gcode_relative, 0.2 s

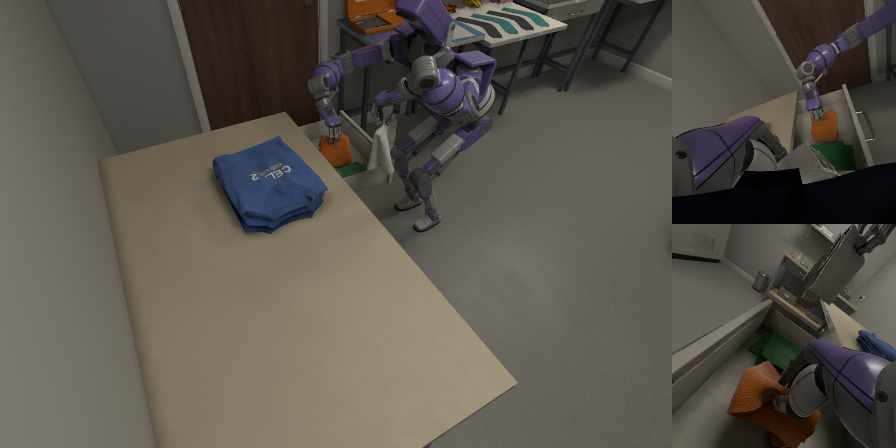R 600 8 753, 0 7 -100, 4 100 7, 9, tips 17 37 123, 20 61 125, 4 61 124, -12 57 122. L 591 335 1013, 0 0 -100, -50 87 0, 4, tips 14 -41 123, 20 -60 125, 5 -60 125, -13 -55 122. Base. Camera 1278 1221 1697, -34 -59 -73, -88 48 2

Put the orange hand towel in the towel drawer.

T1 G91 G1 X0.5 Y-1.4 Z-0.2 A0.0 B0.0 C0.0 S0.5
T2 G91 G1 X0.0 Y0.0 Z0.0 A0.0 B0.0 C0.0 S0.0
